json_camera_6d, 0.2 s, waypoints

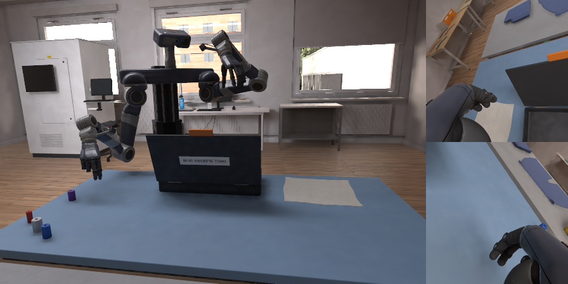R -488 139 1204, 3 98 21, 41 18 -90, 35, tips 15 22 124, 24 72 125, 6 72 125, -10 40 66, -21 39 59. L 73 -247 1255, 3 98 21, -41 -18 89, 96, tips 15 12 123, 21 -106 124, 4 -106 125, -13 -107 122, -28 -104 102. Base. Camera 470, -3 -98 -21
{"right": {"position": [-0.488, 0.139, 1.204], "rotation": [0.914, -0.114, 0.390, 0.405, 0.181, -0.896], "gripper": 0.035, "thumb": [0.015, 0.022, 0.124], "index": [0.024, 0.072, 0.125], "middle": [0.006, 0.072, 0.125], "ring": [-0.010, 0.040, 0.066], "little": [-0.021, 0.039, 0.059]}, "left": {"position": [0.073, -0.247, 1.255], "rotation": [-0.910, 0.114, -0.398, -0.413, -0.183, 0.892], "gripper": 0.096, "thumb": [0.015, 0.012, 0.123], "index": [0.021, -0.106, 0.124], "middle": [0.004, -0.106, 0.125], "ring": [-0.013, -0.107, 0.122], "little": [-0.028, -0.104, 0.102]}, "base": [0.000, 0.000, 0.000]}

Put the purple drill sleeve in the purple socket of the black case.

{"right": {"position": [-0.522, 0.142, 1.190], "rotation": [0.968, -0.079, 0.237, 0.249, 0.200, -0.948], "gripper": 0.035, "thumb": [0.015, 0.022, 0.124], "index": [0.024, 0.072, 0.125], "middle": [0.006, 0.072, 0.125], "ring": [-0.010, 0.040, 0.066], "little": [-0.021, 0.039, 0.059]}, "left": {"position": [0.073, -0.247, 1.255], "rotation": [-0.910, 0.115, -0.398, -0.413, -0.183, 0.892], "gripper": 0.096, "thumb": [0.015, 0.012, 0.123], "index": [0.021, -0.106, 0.124], "middle": [0.004, -0.106, 0.125], "ring": [-0.013, -0.107, 0.122], "little": [-0.028, -0.104, 0.102]}, "base": [0.000, 0.000, 0.000]}
